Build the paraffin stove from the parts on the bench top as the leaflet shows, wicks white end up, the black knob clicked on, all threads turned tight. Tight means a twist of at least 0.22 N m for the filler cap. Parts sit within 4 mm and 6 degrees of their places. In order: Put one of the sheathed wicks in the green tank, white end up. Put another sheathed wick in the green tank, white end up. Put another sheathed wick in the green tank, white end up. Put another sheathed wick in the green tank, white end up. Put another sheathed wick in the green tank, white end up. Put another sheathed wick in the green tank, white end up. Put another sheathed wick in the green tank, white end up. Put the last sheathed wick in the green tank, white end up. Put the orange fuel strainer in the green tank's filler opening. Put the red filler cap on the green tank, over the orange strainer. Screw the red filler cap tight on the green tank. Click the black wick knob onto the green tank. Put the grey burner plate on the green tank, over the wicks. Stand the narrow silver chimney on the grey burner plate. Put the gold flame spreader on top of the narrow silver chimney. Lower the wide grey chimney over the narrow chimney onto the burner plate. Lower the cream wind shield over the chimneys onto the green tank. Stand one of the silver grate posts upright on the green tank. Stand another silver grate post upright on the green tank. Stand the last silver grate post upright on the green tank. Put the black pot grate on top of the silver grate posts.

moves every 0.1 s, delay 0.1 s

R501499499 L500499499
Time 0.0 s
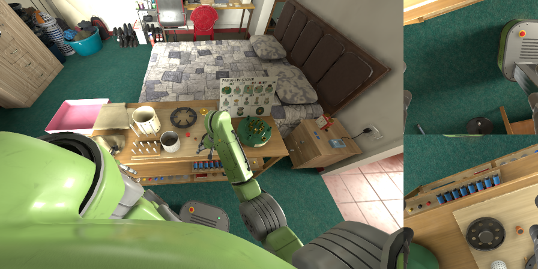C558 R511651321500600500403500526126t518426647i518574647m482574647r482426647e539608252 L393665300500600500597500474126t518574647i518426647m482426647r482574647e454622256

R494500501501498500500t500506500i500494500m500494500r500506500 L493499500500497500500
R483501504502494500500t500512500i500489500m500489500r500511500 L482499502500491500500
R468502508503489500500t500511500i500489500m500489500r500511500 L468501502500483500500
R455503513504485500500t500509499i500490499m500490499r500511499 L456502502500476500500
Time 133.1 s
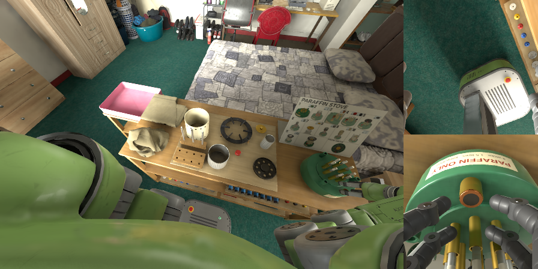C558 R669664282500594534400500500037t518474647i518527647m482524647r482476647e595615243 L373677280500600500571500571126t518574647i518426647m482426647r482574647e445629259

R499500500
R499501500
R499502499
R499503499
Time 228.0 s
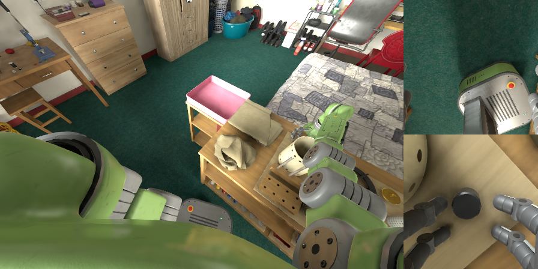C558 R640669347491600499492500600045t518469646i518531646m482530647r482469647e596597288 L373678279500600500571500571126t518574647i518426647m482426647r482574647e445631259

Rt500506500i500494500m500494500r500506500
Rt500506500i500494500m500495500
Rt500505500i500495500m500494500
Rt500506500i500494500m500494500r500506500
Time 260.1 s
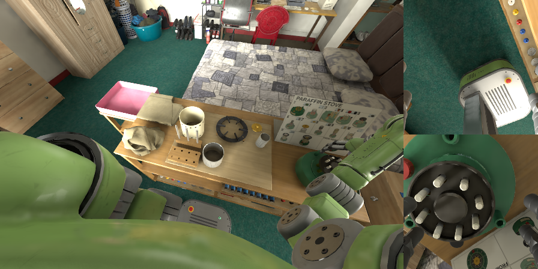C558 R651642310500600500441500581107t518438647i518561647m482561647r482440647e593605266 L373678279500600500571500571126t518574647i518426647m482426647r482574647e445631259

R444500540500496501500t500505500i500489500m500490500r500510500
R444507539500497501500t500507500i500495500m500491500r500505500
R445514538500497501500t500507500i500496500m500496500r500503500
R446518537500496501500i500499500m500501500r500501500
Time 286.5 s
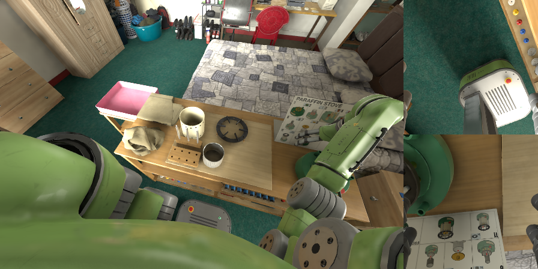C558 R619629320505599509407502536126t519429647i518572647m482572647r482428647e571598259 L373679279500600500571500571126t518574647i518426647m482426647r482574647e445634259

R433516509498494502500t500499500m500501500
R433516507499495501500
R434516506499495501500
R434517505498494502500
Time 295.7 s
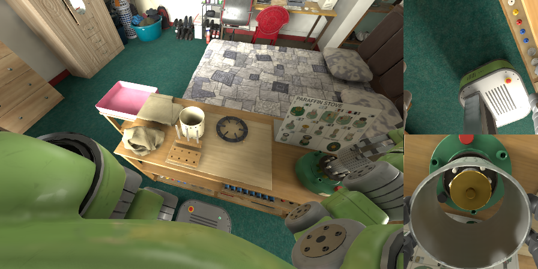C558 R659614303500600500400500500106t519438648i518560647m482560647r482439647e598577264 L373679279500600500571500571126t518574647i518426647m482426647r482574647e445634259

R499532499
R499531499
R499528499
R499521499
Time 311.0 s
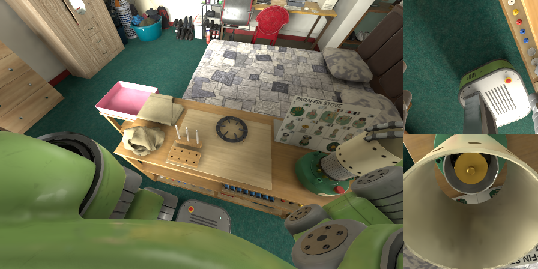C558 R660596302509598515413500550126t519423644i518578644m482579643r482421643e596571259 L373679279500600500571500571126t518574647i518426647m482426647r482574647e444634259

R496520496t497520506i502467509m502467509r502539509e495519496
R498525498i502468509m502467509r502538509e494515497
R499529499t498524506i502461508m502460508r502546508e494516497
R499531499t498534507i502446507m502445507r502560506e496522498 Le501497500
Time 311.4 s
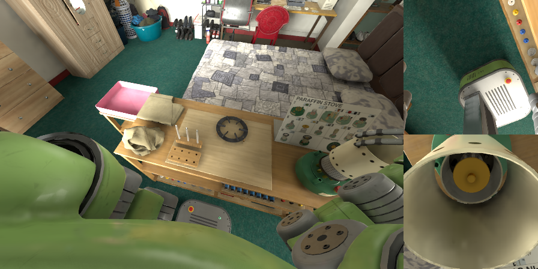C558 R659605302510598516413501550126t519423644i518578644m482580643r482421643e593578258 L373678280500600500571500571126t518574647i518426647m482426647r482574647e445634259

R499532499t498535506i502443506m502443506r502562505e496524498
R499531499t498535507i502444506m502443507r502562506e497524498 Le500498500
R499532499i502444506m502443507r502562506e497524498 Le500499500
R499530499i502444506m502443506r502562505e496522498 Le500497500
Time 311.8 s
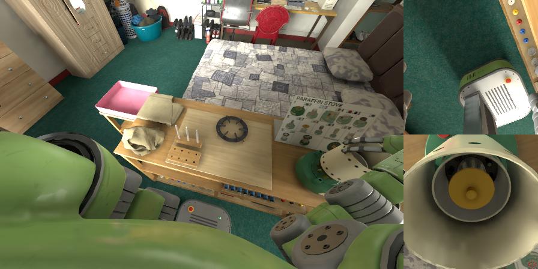C558 R659619302510598516413501550126t519423644i518577644m482579643r482421643e592587257 L373678279500600500571500571126t518574647i518426647m482426647r482574647e445633259

R499530499t498533506i502448506m502447507r502559506e496520498 Le501497500
R499525499t497529506i502454507m502453508r502553507
R498518499t497526506i502458508m502457508r502548508
R498513499t497524506i502461508m502461508r502545508
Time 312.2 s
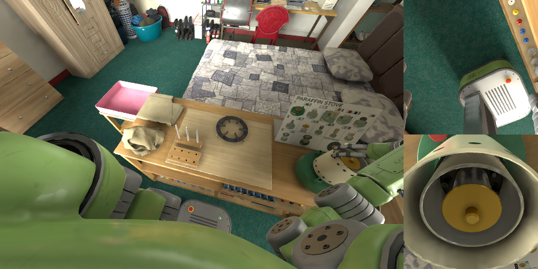C558 R659631302510598516414501550126t519423644i518578644m482579643r482421643e590596256 L373678279500600500571500571126t518574647i518426647m482426647r482574647e445632259

R499510499t497522506i502464508m502463508r502543508
R499507499t497521506i502466508m502465509r502541509
Rt497520506i502466508m502466509r502540509
R499500499i502467508m502466509r502539509
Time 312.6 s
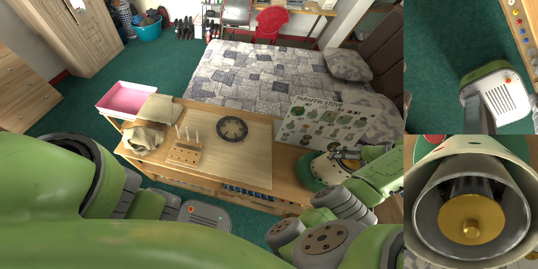C558 R659635302510598516413501550126t519423644i518578643m482579643r482421643e589599255 L373678279500600500571500571126t518574647i518426647m482426647r482574647e445632259

Rt498525506i502460508m502459508r502547508
Rt498534507i502446507m502445507r502561506
R499501499t499517505i501473507m501473508r501530508
Rt500499500i500501500m500501500r500500501
Rt500498499m500501499r500499499
Rt499498499i500502499m500502499r500499499
Rt499499499i500501499m500501499r500499499
Rt500498499i500502499m500502499r500499499
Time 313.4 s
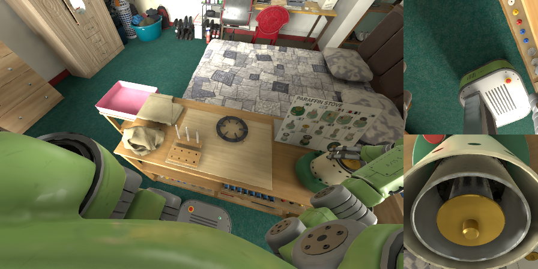C558 R659636302510598516413501550126t519420643i518581642m482582641r482418642e590599256 L373678279500600500571500571126t518574647i518426647m482426647r482574647e445632259

Rt500492495i500507495m500507495r500495496
Rt500493496r500494496
Ri500504497m500505497r500496497
Rt500499500i500501500m500501500r500499500
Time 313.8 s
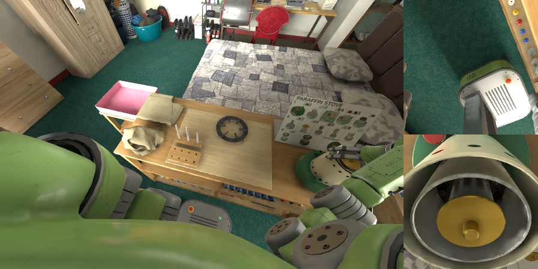C558 R659636302510598516413501550126t519414639i518586639m482587638r482414639e589599256 L373678280500600500571500571126t518574647i518426647m482426647r482574647e445632259

R500494499m500498502
R500485499
R499481499m500499501
R499481499
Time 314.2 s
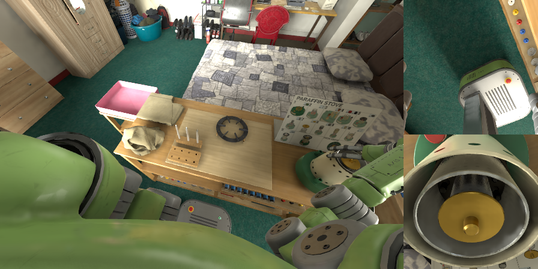C558 R659633302510598516414501550126t519413639i518587639m482587638r482412638e590598256 L373678279500600500571500571126t518574647i518426647m482426647r482574647e445632259

R499487499
hold
hold
hold
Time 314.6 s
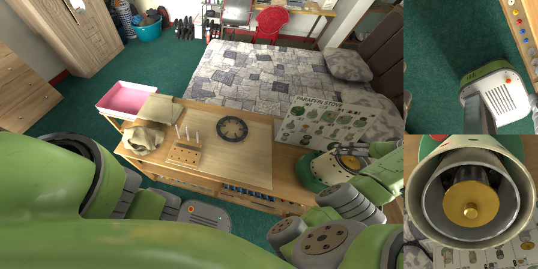C558 R659628302510598516413501550126t519413639i518587639m482587639r482413639e591595256 L373678280500600500571500571126t518574647i518426647m482426647r482574647e445632259

hold
R499499499
R498499499
hold
hold
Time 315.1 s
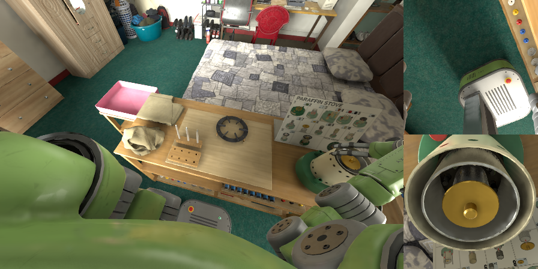C558 R659628302510598516413501550126t519413639i518587639m482587639r482413639e590595256 L373678280500600500571500571126t518574647i518426647m482426647r482574647e445632259

hold
R497488500t500507504i500494504m500493504r500507504
R491479503t500513507i500488507m500488507r500513507
R474481511500503501500t500512507i500487507m500487507r500513507
R456492519499507502500t500509504i500488505m500489505r500511505
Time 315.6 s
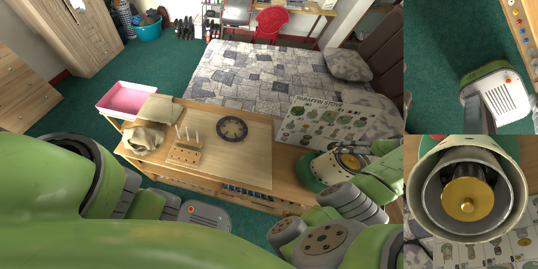C558 R657624303510598516414501550126t519419642i518582642m482582642r482418642e590593256 L373678279500600500571500571126t518574647i518426647m482426647r482574647e445632259

R444499525499508502500t500506501i500489502m500490502r500509502
R439503528498509502500t500505501i500489501m500489501r500511501
R438505529498509502500t500504500i500488500m500487500r500513500
R439506529499508503500t500505500i500488500m500488500r500512500
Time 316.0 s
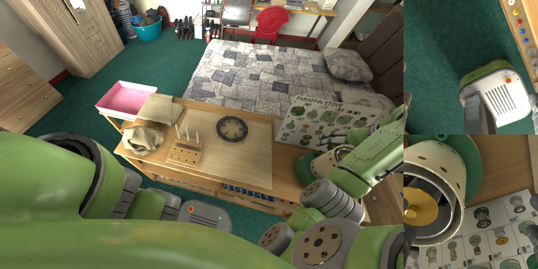C558 R636623313510599513420500560121t519430646i518567647m482568647r482432647e578595258 L373678280500600500571500571126t518574647i518426647m482426647r482574647e445632259

R438506527499508503500t500509500i500489500m500488500r500512500
R438506526499508503500t500510500i500488500m500488500r500512500e475502504
R437506524499508503500t500510500i500488500m500488500r500512500
R436506522499507503500t500509500i500488500m500488500r500512500
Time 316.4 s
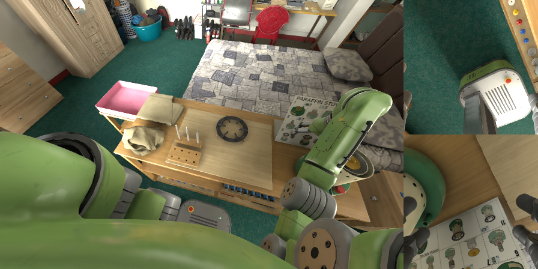C558 R613625323510599511427500568101t519437647i518554647m482554647r482446647e567598260 L373678279500600500571500571126t518574647i518426647m482426647r482574647e445632259

R435506521499507502500t500509500i500488500m500488500r500512500
R435506520499507502500t500509500i500488500m500488500r500512500
R436506518500507502500t500510500i500488500m500488500r500512500
R436505516500507503500t500510500i500494500m500490500r500510500
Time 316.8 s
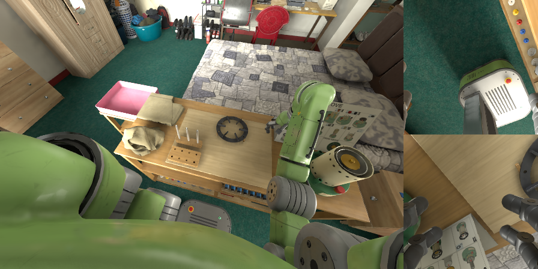C558 R582628334508599507436500577071t519451647i518538647m482538647r482462647e557600263 L373678279500600500571500571126t518574647i518426647m482426647r482574647e445632259

R435506515499508503500t500510500i500495500m500495500r500505500
R435505515499510503500t500511500i500496500m500496500r500504500
R434505514499511503500t500512500m500498500r500502500
R434505513499510504500t500508499i500487497m500486497r500514497e479493515
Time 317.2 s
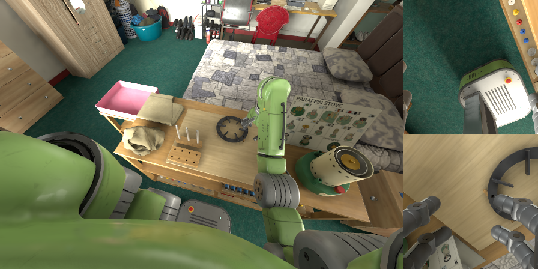C558 R558631340507600505444499583053t519462647i518531647m482530647r482470647e549600268 L373678279500600500571500571126t518574647i518426647m482426647r482574647e445632259

R434505512499510504500t500501500i500499500m500499500r500501500e478489514 Le499503500
R434505512500510503500t500501500e476489515
R435506511500510503500m500506501e475491517
R436504511500509503500e474492518
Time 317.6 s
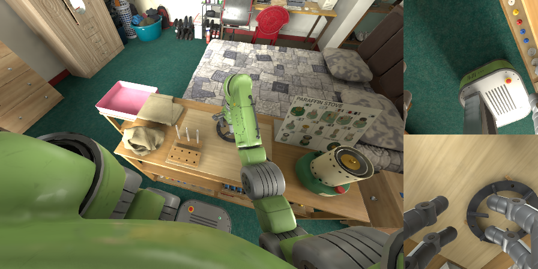C558 R526634347504600502460500592040t519470647i518526646m482525646r482475646e539596274 L373678279500600500571500571126t518574647i518426647m482426647r482574647e445633259

R441504509500508503500e474495517
R450504508500507503500r500499500e476500517 Le499501500
R464502506500505503500 L501499499
R477501503501503502500
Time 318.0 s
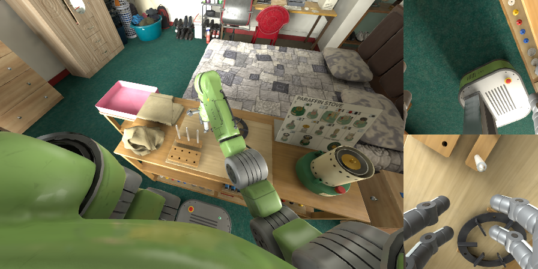C558 R501635351502600500472501596040t519472647i518528647m482528646r482473647e528593282 L373678279500600500570500571126t518574647i518426647m482426647r482574647e446632259

R489500501
hold
hold
hold
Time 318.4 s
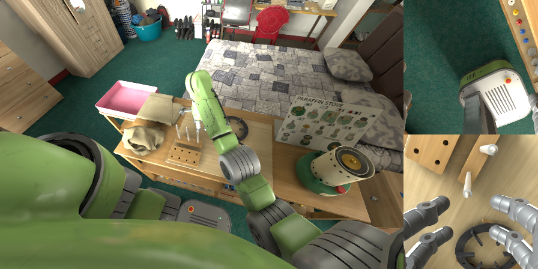C558 R495636352501600500474500597040t519472647i518528647m482528646r482472647e525593284 L373678279500600500571500571126t518574647i518426647m482426647r482574647e446632259

R501499499
hold
R502499499
hold
hold
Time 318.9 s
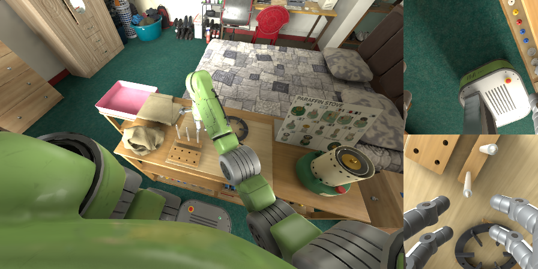C558 R495636352500600500474500597040t519472647i518528647m482528646r482472647e525593284 L373678279500600500571500571126t518574647i518426647m482426647r482574647e446632259

hold
R502506498t500505500i500495500m500495500r500505500
R503514497
R503519497t500505500i500495500r500505500
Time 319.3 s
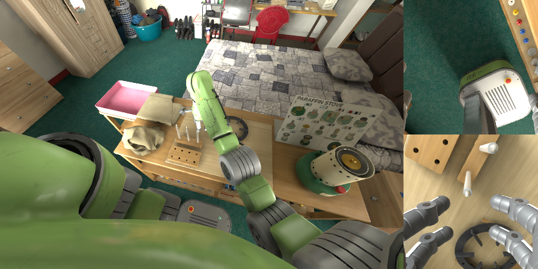C558 R495636352500600500474500597038t519473647i518527647m482527646r482473647e525594284 L373678279500600500571500571126t518574647i518426647m482426647r482574647e446632259

R502519498t500505500i500495500m500495500r500505500
R501517498t500505500i500495500m500496500r500505500
R501513498t500505500i500495500m500496500r500505500
R501507499t500505500i500495500m500496500r500505500
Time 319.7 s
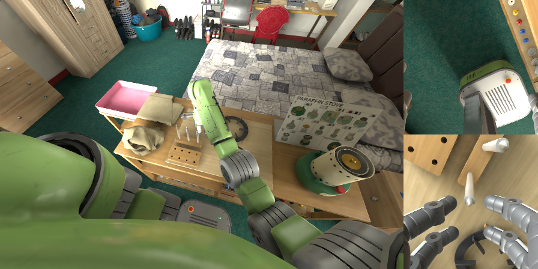C558 R496645352500600500474500597025t519480647i518521647m482521646r482479647e526599283 L373678279500600500571500571126t518574647i518426647m482426647r482574647e446632259

R501502499t500505500i500495500m500496500r500505500
Rt500505500i500495500m500496500r500505500
Rt500505500i500494500m500495500r500505500
Rt500505500i500494500r500505500
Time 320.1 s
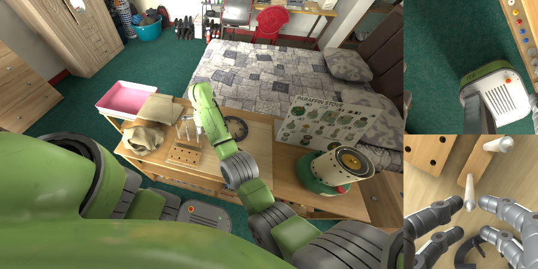C558 R496647352500600500474500597014t519485647i518516647m482517646r482484647e526601283 L373678279500600500571500571126t518574647i518426647m482426647r482574647e446632259

Rt500501500i500499500m500495500r500505500
Rm500495500r500505500
Rt500500499m500495500r500505500
Rm500495500r500505500
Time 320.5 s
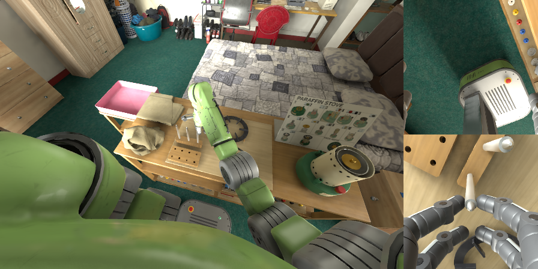C558 R496646352500600500474500597010t519488647i518514647m482511647r482491647e526601283 L373678279500600500571500571126t518574647i518426647m482426647r482574647e446632259

Rm500495500
Rt500501500i500497499m500499500r500502499
Rt500507497i500488495m500491495r500510495
Rt500513494i500480491m500483490r500518490
Rt500517492i500477488m500478488r500522487
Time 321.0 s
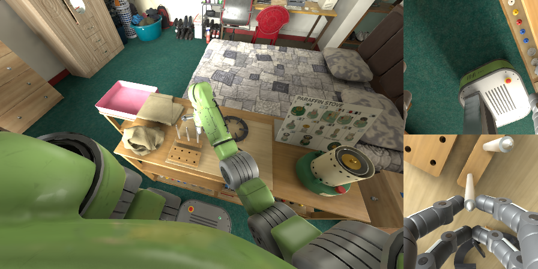C558 R496647352500600500474500597008t519488646i518512646m482507646r482495646e526601282 L373678279500600500571500571126t518574647i518426647m482426647r482574647e446632259

Ri500478489m500480489
hold
Rt500515493
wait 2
R501486499
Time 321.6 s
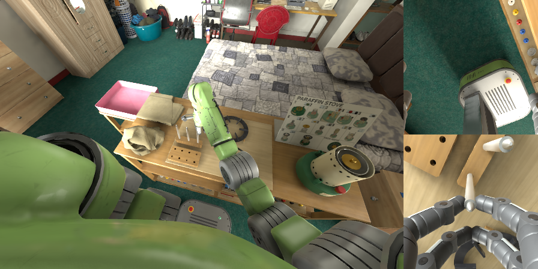C558 R496647352500600500474500597006t519489646i518511646m482506645r482496646e526601282 L373678279500600500571500571126t518574647i518426647m482426647r482574647e446632259

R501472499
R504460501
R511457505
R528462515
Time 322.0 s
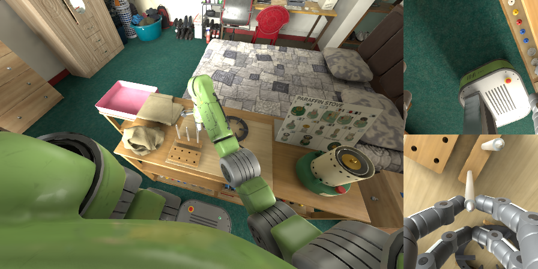C558 R496639352500600500474500597006t519489646i518511646m482506645r482496646e526595283 L373678279500600500571500571126t518574647i518426647m482426647r482574647e446632259

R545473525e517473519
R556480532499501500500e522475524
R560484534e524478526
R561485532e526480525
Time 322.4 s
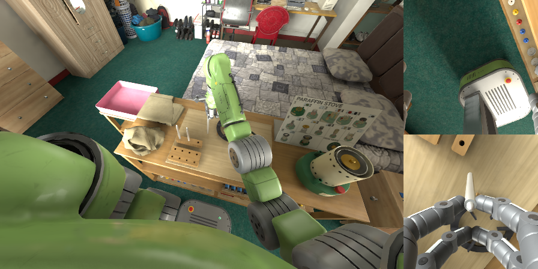C558 R513625362500600500475500597006t519489646i518511646m482506645r482496646e532585291 L373679279500600500571500571126t518574647i518426647m482426647r482574647e446632259

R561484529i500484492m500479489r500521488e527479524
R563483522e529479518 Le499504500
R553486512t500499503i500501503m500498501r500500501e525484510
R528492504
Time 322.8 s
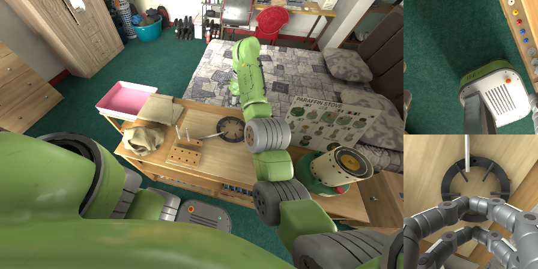C558 R536620374500600499475501597000t519494644i518505644m482506645r482496646e544575300 L373679279500600500571500571126t518574647i518426647m482426647r482574647e445633259

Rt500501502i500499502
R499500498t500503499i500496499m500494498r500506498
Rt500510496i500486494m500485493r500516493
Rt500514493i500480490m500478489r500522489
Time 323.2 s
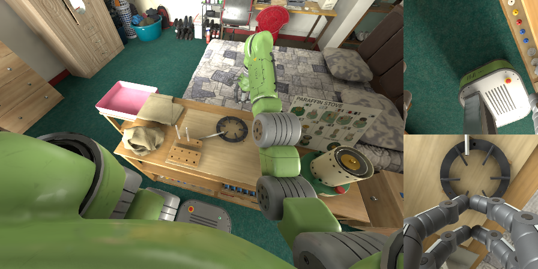C558 R546617376500600500475500597000t519493647i518506647m482507647r482494647e547573301 L373678279500600500570500571126t518574647i518426647m482426647r482574647e445633259

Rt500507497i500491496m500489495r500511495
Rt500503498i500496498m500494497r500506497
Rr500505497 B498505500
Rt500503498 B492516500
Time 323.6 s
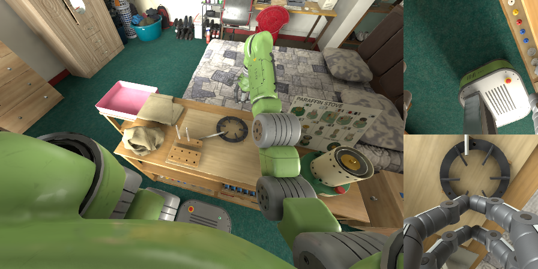C558 R546617376500600500475500597000t519494647i518505647m482506647r482495647e547573301 L373678279500600500571500571126t518574647i518426647m482426647r482574647e445633259

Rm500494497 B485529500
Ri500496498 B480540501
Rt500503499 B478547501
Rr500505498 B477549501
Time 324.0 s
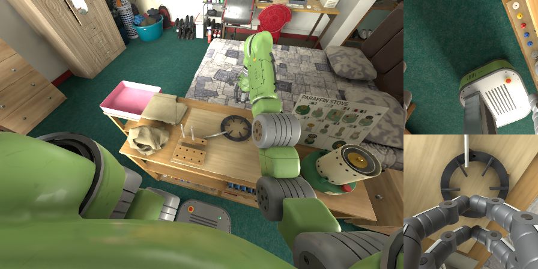C558 R545617376499600500475500597000t519493646i518506647m482506647r482494647e544573301 L371678279499600500571500571126t518574647i518426647m482426647r482574647e442633258

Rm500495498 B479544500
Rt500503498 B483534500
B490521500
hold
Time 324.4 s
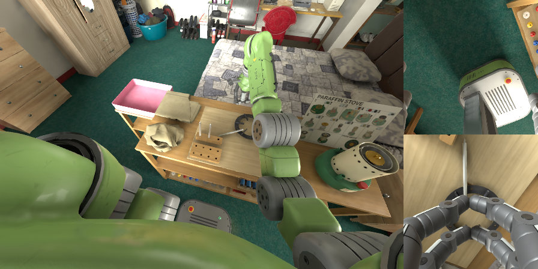C558 R547616376501600500475500597000t519493647i518506646m482506647r482494647e548573301 L374679279501600500570499571126t518574647i518426647m482426647r482574647e447633259

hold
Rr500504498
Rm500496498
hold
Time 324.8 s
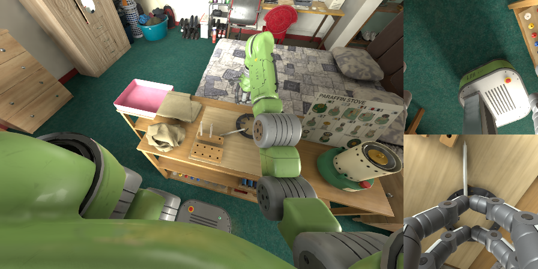C558 R546617376500600500475500597000t519493646i518505646m482506647r482494647e546573301 L373678279499600500571500571126t518574647i518426647m482426647r482574647e445633258

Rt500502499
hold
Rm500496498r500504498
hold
